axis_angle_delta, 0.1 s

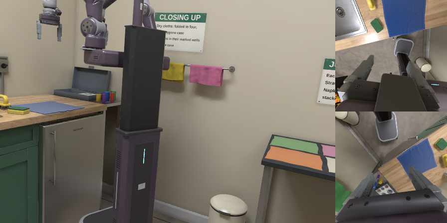R 350 17 1351, 0 0 -100, 0 100 0, 94. L 289 335 1340, 0 0 -100, 0 -100 0, 94. Base. Camera -1302 843 1270, 73 -66 -18, -65 -75 9

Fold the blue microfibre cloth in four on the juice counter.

right position: -0.1 -0.1 0.0; rotation: 0.82 -0.57 -0.05 0.1
left position: -0.1 -0.1 0.0; rotation: 0.79 -0.61 0.00 0.1
base: 0.1 0.0 0.2
